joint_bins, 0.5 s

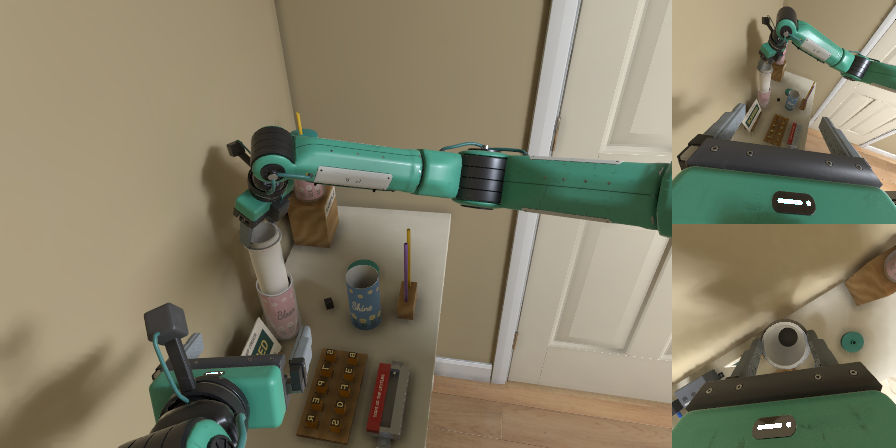R joints 72 23 -50 62 -137 92 41, 835 -267 295, 37 -10 -92, -28 -96 0, 66. L joints 59 33 -27 103 -87 77 -18, 626 108 487, 25 -86 -45, -96 -29 3, 110. Torso joints 721. Base. Camera 385 386 926, 31 -71 -64, -94 -32 -10

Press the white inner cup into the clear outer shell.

119 129 125 128 126 119 130 131 128 128 128 128 128 128 128 255 128 128 128 128
